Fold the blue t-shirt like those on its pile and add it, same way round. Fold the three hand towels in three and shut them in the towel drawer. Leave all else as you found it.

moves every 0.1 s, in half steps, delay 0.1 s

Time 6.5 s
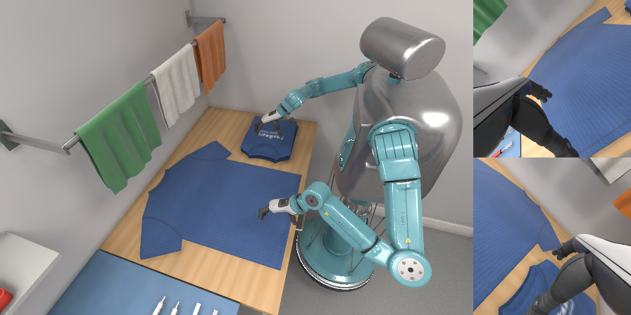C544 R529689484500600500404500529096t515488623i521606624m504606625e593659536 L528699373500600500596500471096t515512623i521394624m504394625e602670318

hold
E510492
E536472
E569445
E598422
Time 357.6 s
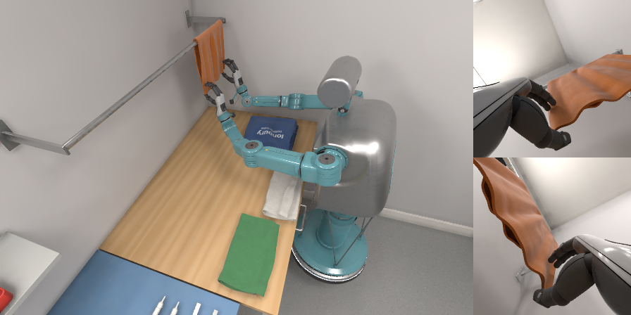C544 R475645582427463557530407477053t515513624i521581626m504581625e574687551 L456648527428462558471593523053t515487624i521420626m504420625e508677438

Rt500504500i500495500m500495500 Lt500496500i500505500m500505500
Rt500504500i500495500m500495500 Lt500496500i500506500m500505500
Rt500504500i500495500m500495500 Lt500496500i500506500m500505500
Rt500504500i500495500m500495500 Lt500496500i500506500m500505500
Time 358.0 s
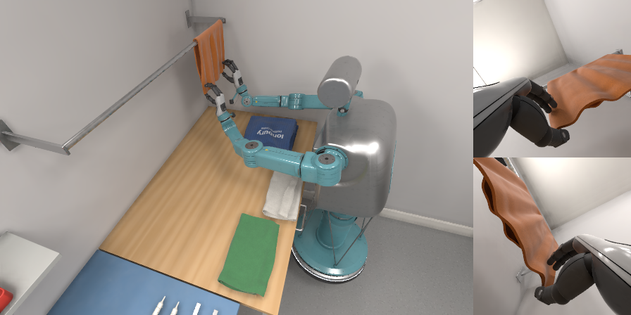C544 R475645582427463557530407477042t516517624i521574626m504574625e574687551 L456648527428462558471593523042t515483624i521426626m504426625e508677438

Rt500504500i500495500m500495500 Lt500496500i500506500m500505500
Rt499504500i500494500m500495500 Lt500496500i500506500m500505500
Rt499504500i500494500m500495500 Lt500495500i500506500m500505500
Rt500504500i500494500m500495500 Lt500495500i500506500m500505500
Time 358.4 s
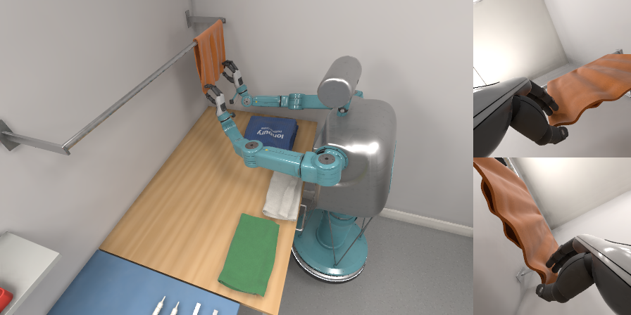C544 R475645582427463557530407477032t515521624i521569626m504569625e574687551 L456648527428463558471593523032t515479624i521433626m504432625e508677438

Rt500505500i500494500m500495500 Lt500495500i500506500m500505500
Rt500505500i500494500m500495500 Lt500495500i500506500m500505500
Rt500505500i500494500m500495500 Lt500495500i500506500m500505500
Rt500505500i500494500m500495500 Lt499495500i500506500m500505500
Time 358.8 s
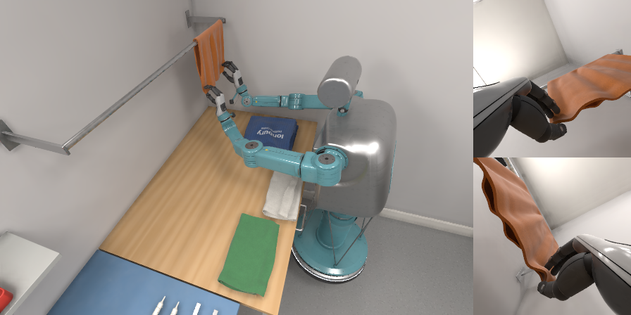C544 R475645582427463557530407477019t515527625i521561626m504562625e574687551 L456648527428462558471593524018t516472625i521441626m504439625e508677438

Rt500505500i500494500m500495500 Lt499495500i500507500m500505500
Rt500505500i500493500m500495500 Lt500495500i500507500m500505500
Rt500506500i500493499m500495500 Lt500494500i500507499m500505500
Rt500506500i500492498m500495500 Lt500494500i500506498m500505500
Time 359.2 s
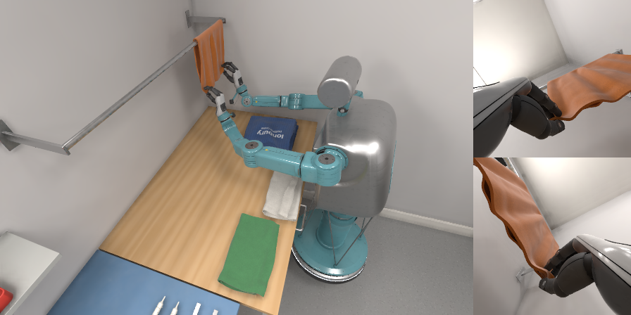C544 R475645582427463557530407477009t515531625i521555627m504556625e574687551 L456648527428462558471593523005t515466625i521448626m504445626e508677438

Rt500503500i500495499m500495500 Lt500494500m500506500
Rt500503499m500494500 Lt500493500m500506500
Rm500494500 Lt500493498m500502499
Rt500510497i499495498m500498498 Lt502477492i498515494m500508496
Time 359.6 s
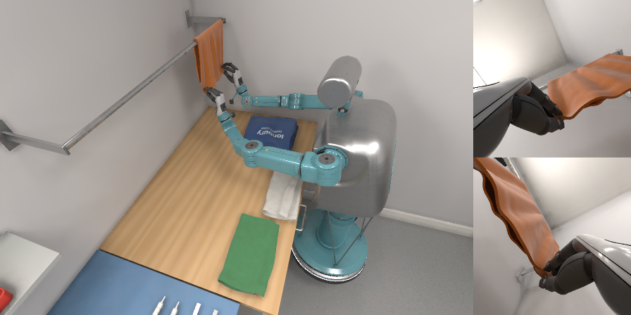C544 R475645582427463557530407477004t516532625i522551626m504551626e574687551 L456648527428463558471593524000t515464626i522449626m504449627e508677438

Rt501525492i498485494m500494496 Lt504464482i496524488m501513492
Rt503537484i497478489m501490493 Lt505458477i495527485m501515491
Rt505541479i496474486m501487492
Rt504541479i496474486m501486492 Li495526485
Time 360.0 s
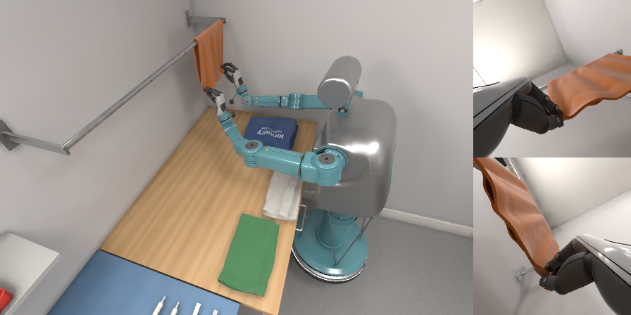C544 R475645582427463557530407477001t516535625i522550625m504551626e574687551 L456648527428462558471593524000t515461625i523451625m503453624e508677438

Lt505462479
hold
hold
L498500501
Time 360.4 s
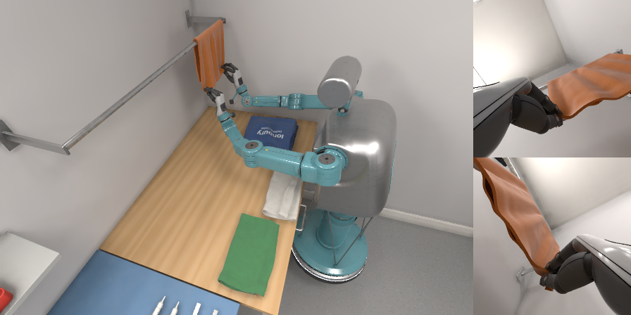C544 R475645582427463557530407477000t516536625i521550626m505550625e574687551 L456648527428462558471593524000t515460624i522450625m505452624e508677438

hold
hold
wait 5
L500498500
hold
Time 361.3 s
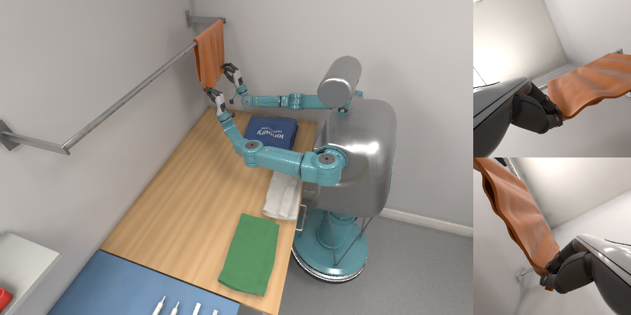C544 R475645582427463557530407477000t516536625i521550626m505550625e574687551 L456648527428462558471593524000t515460624i522450625m505452624e508677439

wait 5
R500498500
hold
hold
hold
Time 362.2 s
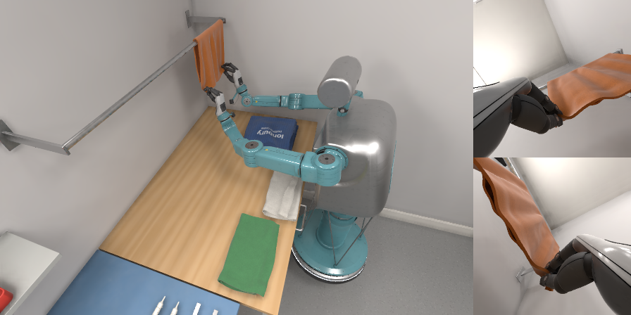C544 R475645582427463557530407477000t516536625i521550626m505550625e574687551 L456648527428462558471593524000t515460624i522450625m505452624e508677439

hold
hold
hold
hold
hold
L502500499
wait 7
B495504502
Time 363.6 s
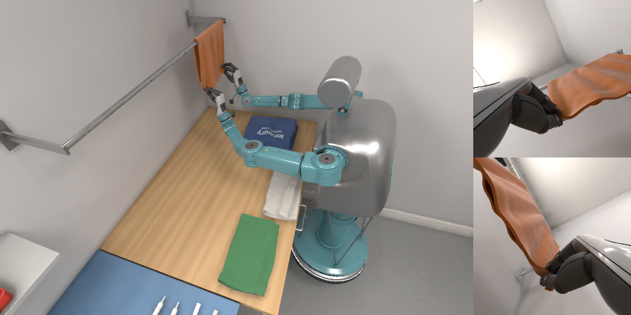C544 R475645582427463557530407477000t516536625i521550626m505550625e574687551 L456648527428462558471593524000t515460624i522450625m505452624e508677438

B484513505
B473522509
B465528512
B463530513
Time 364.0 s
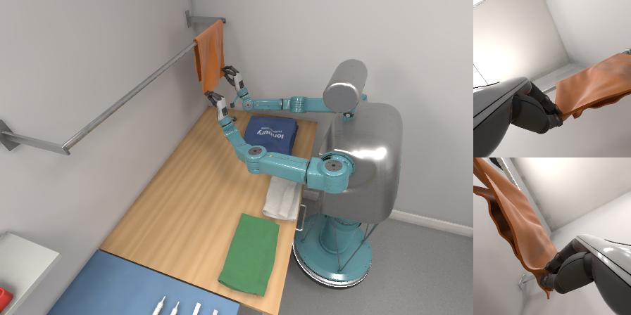C544 R476645565425463555530407478000t516536625i521550626m505550625e576687537 L459648510426462556470593523000t515460624i522450625m505452624e513677423

R498502501 B467527511
B476519508
B489509504
hold
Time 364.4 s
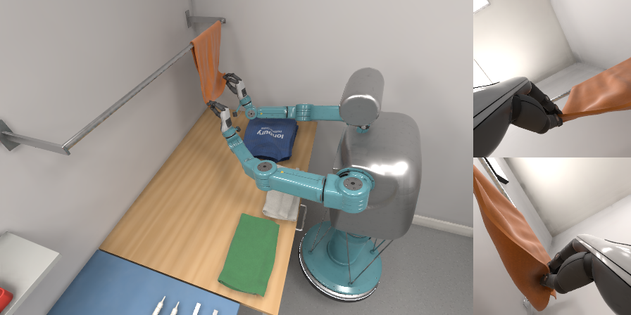C544 R479644547424463553531407479000t516536625i521550626m505550625e579687522 L463648492425462554470593522000t515460624i522450625m505452624e519677407

hold
hold
hold
hold
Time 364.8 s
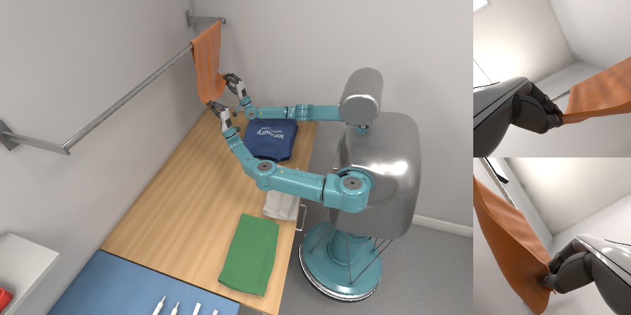C544 R478645549424463553531407479000t516536625i521550626m505550625e579687523 L462648493425462554470593522000t515460624i522450625m505452624e519677408

hold
hold
hold
hold
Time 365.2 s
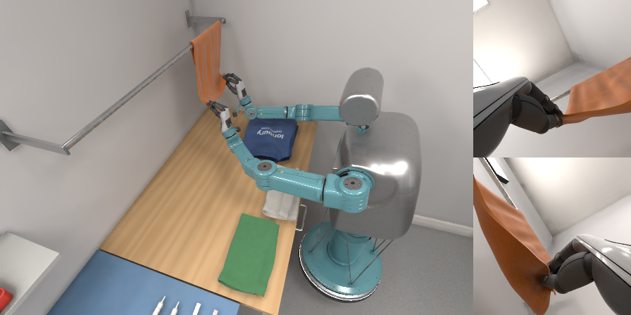C544 R478645549424463553531407479000t516536625i521550626m505550625e579687523 L462648493425462554470593522000t515460624i522450625m505452624e519677407

hold
hold
hold
hold
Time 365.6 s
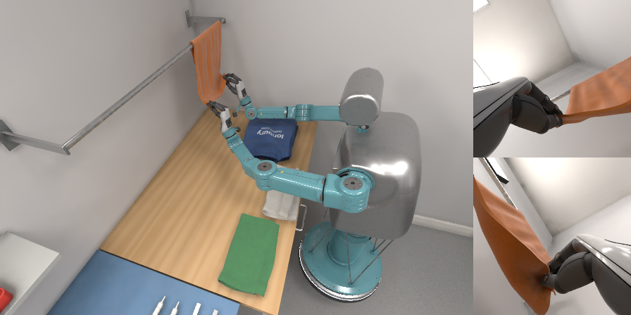C544 R478645549424463553531407479000t516536625i521550626m505550625e579687523 L462648493425462554470593522000t515460624i522450625m505452624e519677407

hold
hold
hold
hold
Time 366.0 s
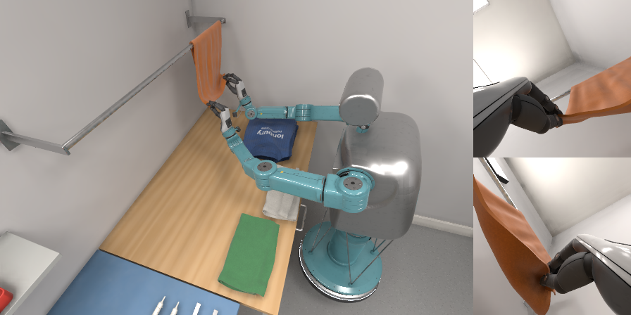C544 R478645549424463553531407479000t516536625i521550626m505550625e579687523 L462648493425462554470593522000t515460624i522450625m505452624e519677407

hold
hold
hold
hold
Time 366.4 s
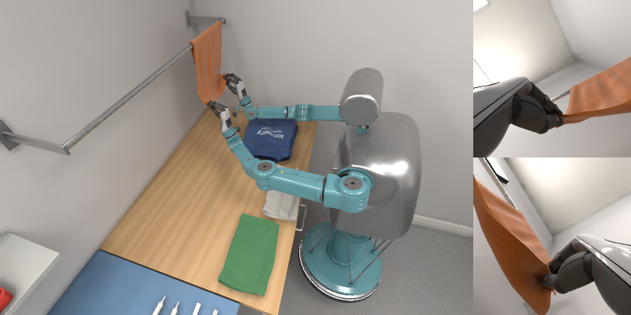C544 R478645549424463553531407479000t516536625i521550626m505550625e579687523 L462648493425462554470593522000t515460624i522450625m505452624e519677407

hold
hold
hold
hold
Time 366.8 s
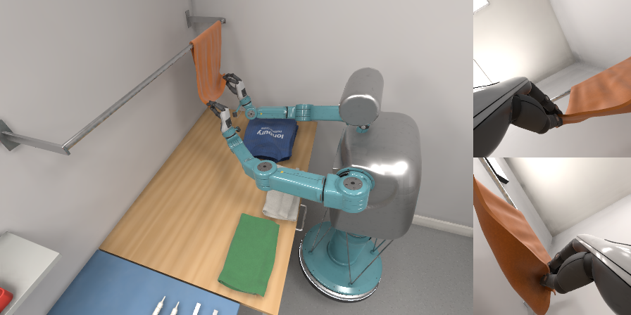C544 R478645549424463553531407479000t516536625i521550626m505550625e579687523 L462648493425462554470593522000t515460624i522450625m505452624e519677407

R505488497497498495500 L503486496497500495500
R513474494493496490500 L505472493493498490500
R519464489492496488500 L509462491492498488500
R518464487491496486500 L509460491491498486500
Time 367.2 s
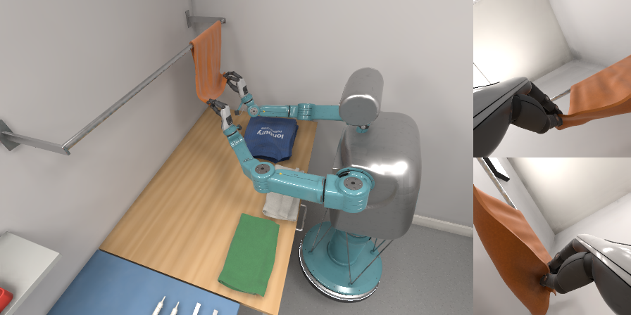C544 R480642548421468553527405483000t516536625i521550626m505550625e582688526 L463644492423468555474595519000t515459624i522450626m505452624e516676403

R517462490490494485500 L507460492489500485500
R520458490491494482500 L508454489489500485500
R519456489491494482500 L510452489488498484500
R518452487489494481500 L510450489487498482500e488462466
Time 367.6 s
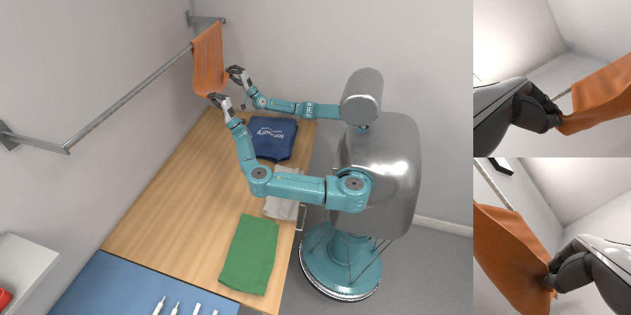C544 R484633545416484551513401491000t516536625i521550625m505549625e589690532 L465634490419483556486599510000t515459624i522450626m505453624e511669393

R518450487489494481500 L509450487486498480500e491458471
R516448488488492479500 L509446487486498480500e492456475
R515446489487494477500 L509444487485498478500e496452478
R512448488488494475500 L507444488484498476500e499448480
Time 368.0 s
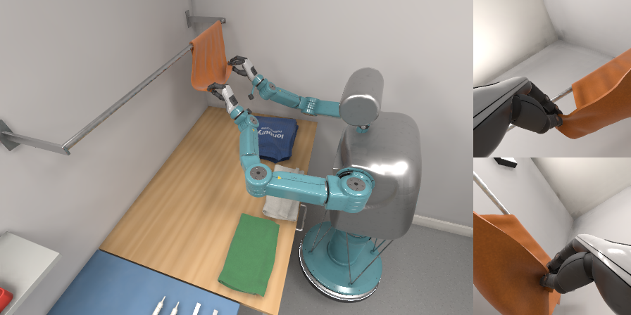C544 R487622542412502548498400501000t516536625i521549625m505549625e590683537 L467624487417502555501600499000t515459624i522450626m505453624e510660388

R509446487487494473500 L507442488484500476500e503440483
R508446489486494471500 L506444488484500476500
R508446489486496471500 L505442487485498474500
R509444487486496471500 L506442484483498473500
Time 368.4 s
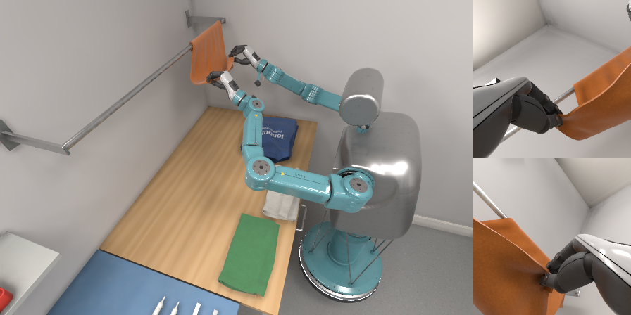C544 R489611539413524543478403510000t516536625i521549625m505549625e591666540 L468612484419523553519597488000t515459624i522450626m505453624e511647385

R510444484485494469500 L507442483483500473500
R511444481484494470500 L508442480483500473500
R517442476485494474500 L511442477484500476500e525434492
R522442467489496477500 L515442471487498477500e527438492
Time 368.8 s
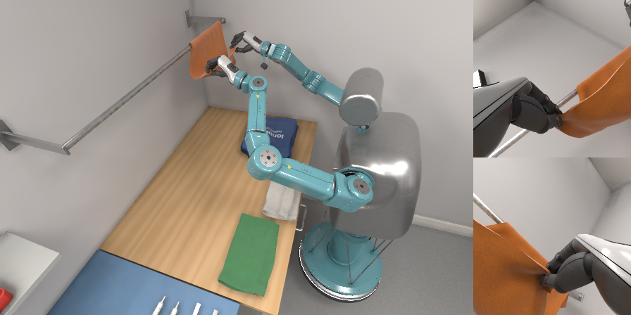C544 R491601536418544537460410518000t516536625i521549625m505549625e590653539 L470602481424542549535591477000t515459624i522450626m505453624e514636384

R528440460492496479500 L518442463488498479500e528440493
R529442455492496479500 L522442458488498479500
R535450452490498480500 L527446454488498479500
R537460453490498480500 L529456453489500481500
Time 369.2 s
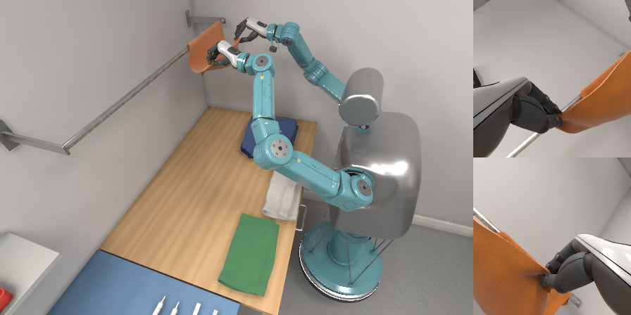C544 R499588525426560531444420523000t516536625i521549625m505549625e588634531 L475589471432559543551580469000t515459624i522450626m505453624e522621382

R537474458494498483500 L530472457490500485500
R538486459495498485500e510464484 L531484458491498486500
R539494461495500489500 L533490462492498488500
R541494465496500491500 L536494463493498490500
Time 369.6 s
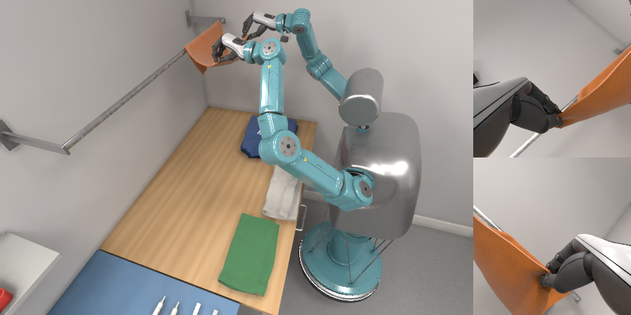C544 R506585517432568527436427525000t516536625i521549625m505549625e589628527 L481585463438568539558573464000t515459624i522450626m505453624e524617379

R541496465496500491500 L538496464494498492500
R543496464497500493500 L539496466495500494500
R544496466497498493500 L540496468497500493500e510486475
R543498469497498493500 L538498468497498493500
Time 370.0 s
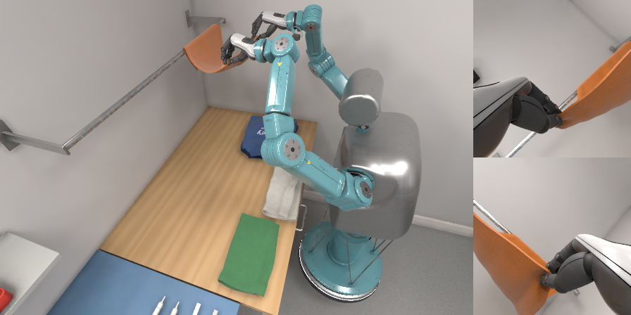C544 R516584509436573525432431527000t516536625i521549625m505548625e590624526 L490584455442573536562569462000t515459624i522450626m505453624e526615374

R540498472498500492500 L539498470497498493500
R538498473498500492500 L538498473495500494500
R536498474497500495500 L534498475495500494500
R536498474497500495500 L535498476497500495500
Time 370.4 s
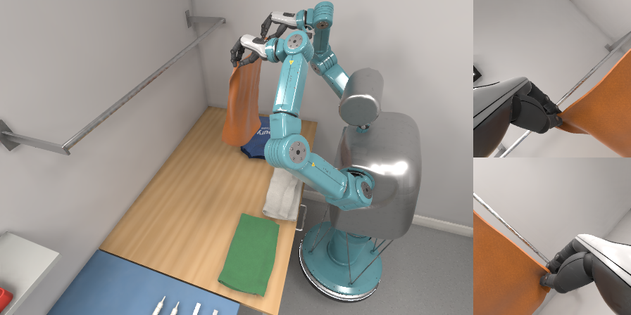C544 R524584503440576524429435527000t516536625i521549625m505548625e592621524 L498584449445576534565565460000t515459624i522450626m505453624e528612370

R533498477497500495500e513482494 L533498480497498495500
R527498483497498495500e517482498 L530500484
R518500491e514488502 L518500491498500496500
hold
